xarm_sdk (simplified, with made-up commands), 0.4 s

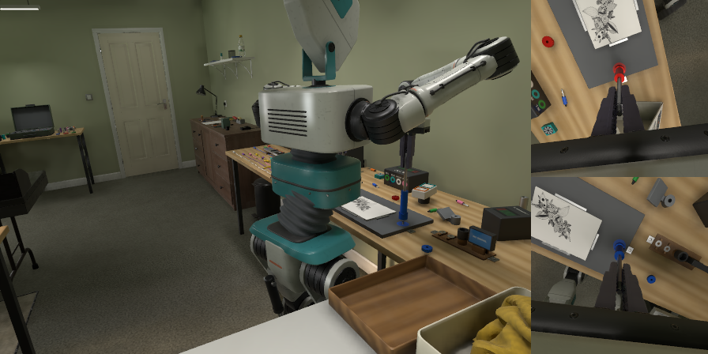R 390 -112 232, 0 0 -100, 6 -100 0, 9. L 484 257 215, 0 0 -100, -90 43 0, 9. Base. Camera -702 -735 576, 57 77 -29, 79 -61 -7
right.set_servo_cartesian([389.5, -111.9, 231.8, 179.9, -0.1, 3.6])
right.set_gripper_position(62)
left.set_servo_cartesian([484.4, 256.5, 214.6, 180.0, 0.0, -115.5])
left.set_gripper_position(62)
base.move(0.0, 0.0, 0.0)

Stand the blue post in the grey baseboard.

right.set_servo_cartesian([389.5, -112.3, 222.6, 180.0, -0.1, 3.6])
right.set_gripper_position(0)
left.set_servo_cartesian([484.4, 255.8, 215.6, 180.0, 0.0, -115.5])
left.set_gripper_position(0)
